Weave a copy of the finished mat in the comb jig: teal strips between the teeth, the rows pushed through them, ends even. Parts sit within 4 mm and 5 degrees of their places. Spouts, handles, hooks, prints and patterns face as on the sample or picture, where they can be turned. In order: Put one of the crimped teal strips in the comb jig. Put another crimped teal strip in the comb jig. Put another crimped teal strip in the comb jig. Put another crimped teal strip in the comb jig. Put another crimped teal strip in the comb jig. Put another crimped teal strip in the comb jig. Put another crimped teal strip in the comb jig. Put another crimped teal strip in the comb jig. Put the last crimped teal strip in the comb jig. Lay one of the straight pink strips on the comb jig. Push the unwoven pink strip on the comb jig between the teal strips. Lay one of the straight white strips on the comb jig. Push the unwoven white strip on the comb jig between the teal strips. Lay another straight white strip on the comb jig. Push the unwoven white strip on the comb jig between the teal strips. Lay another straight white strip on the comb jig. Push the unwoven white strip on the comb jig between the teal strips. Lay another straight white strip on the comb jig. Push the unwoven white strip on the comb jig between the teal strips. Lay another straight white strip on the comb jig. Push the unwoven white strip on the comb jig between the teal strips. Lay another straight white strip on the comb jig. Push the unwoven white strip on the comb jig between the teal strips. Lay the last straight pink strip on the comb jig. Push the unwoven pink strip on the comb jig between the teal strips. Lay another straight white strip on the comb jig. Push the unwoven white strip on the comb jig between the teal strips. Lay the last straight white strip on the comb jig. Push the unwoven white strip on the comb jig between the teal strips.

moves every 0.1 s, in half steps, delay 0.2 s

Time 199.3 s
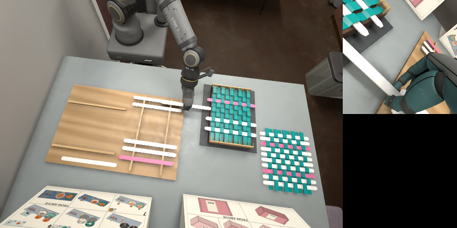C571 R524663318500600506487506401006t513526605i513552605m506536561e482580398

R526494496
R524498496
R526498496500500500500
R524500496
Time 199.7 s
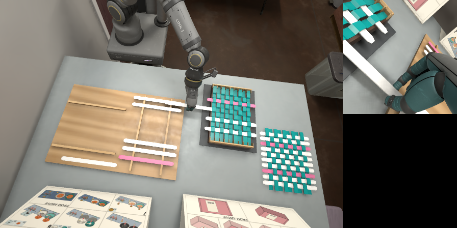C571 R528663317500600505486505401006t513526605i513552605m506536561e484581397

R524502496
R524500496
R524500496
R526498496
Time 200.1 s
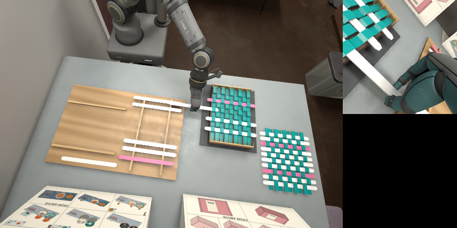C571 R531663317500600505486505401006t513526605i513552605m506536561e487583396

R526498494
R534498494
R541500494
R547500493
